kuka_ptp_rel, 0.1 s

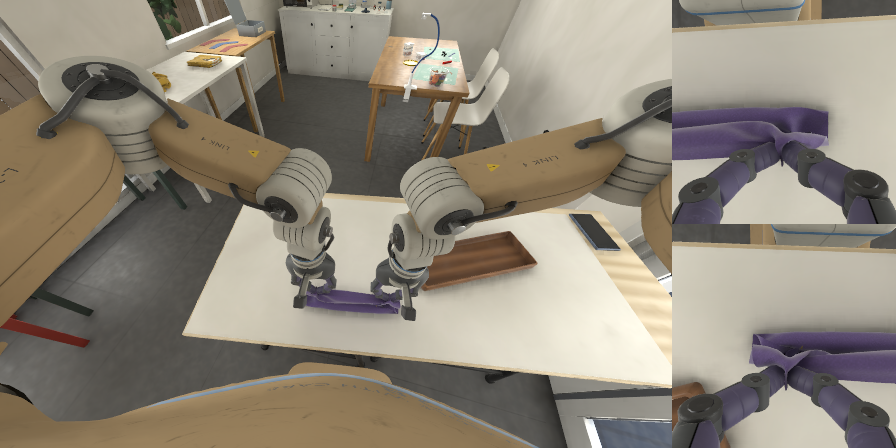R joints 97 6 -109 112 -71 -1 106, 297 -95 98, 1 0 -100, 1 100 0, 0, tips 0 -7 146, 0 10 147. L joints 97 2 -109 108 -70 1 104, 298 74 99, 0 0 -100, 2 100 0, 0, tips 0 6 146, 0 -10 147. Torso joints 612. Base. Camera 92 7 597, 62 6 -78, 9 -100 0

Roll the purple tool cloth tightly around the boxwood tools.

R: PTP_REL {A1 -1.89, A2 -0.75, A3 -0.93, A4 0.92, A5 0.28, A6 -2.26, A7 1.57}
L: PTP_REL {A1 -1.84, A2 -0.61, A3 -0.97, A4 1.27, A5 0.31, A6 -2.51, A7 1.71}
L: GRIP(0.1)
